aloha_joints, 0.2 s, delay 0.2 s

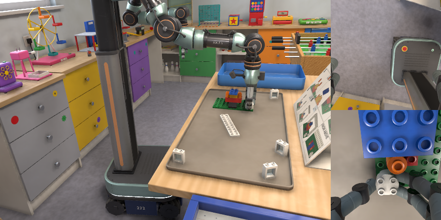R joints 25 11 59 11 -84 -83, 540 -327 792, 1 2 -100, 21 98 2, 22, tips 0 -20 145, 12 20 146, -12 19 146. L joints -33 19 131 16 -96 102, 241 281 863, 0 0 -100, 0 -100 0, 126, tips 0 75 145, 12 -74 147, -12 -74 147. Torso joints 811. Base. Camera 360 -1315 1222, -14 90 -42, 99 13 -6
[-0.578, 0.326, 2.294, 0.274, -1.682, 1.786, 1.00, 0.000, 0.075, 0.145, 0.012, -0.074, 0.147, -0.012, -0.074, 0.147, 0.429, 0.187, 1.035, 0.189, -1.463, -1.454, 0.17, 0.000, -0.020, 0.145, 0.012, 0.020, 0.146, -0.012, 0.019, 0.146, 0.811, 0.000, 0.000, 0.000]

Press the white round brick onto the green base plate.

[-0.570, 0.317, 2.293, 0.268, -1.693, 1.780, 1.00, 0.000, 0.075, 0.145, 0.012, -0.074, 0.147, -0.012, -0.074, 0.147, 0.446, 0.183, 0.969, 0.186, -1.420, -1.463, 0.06, 0.000, 0.003, 0.135, 0.012, 0.002, 0.139, -0.012, 0.000, 0.139, 0.810, 0.000, 0.000, 0.000]
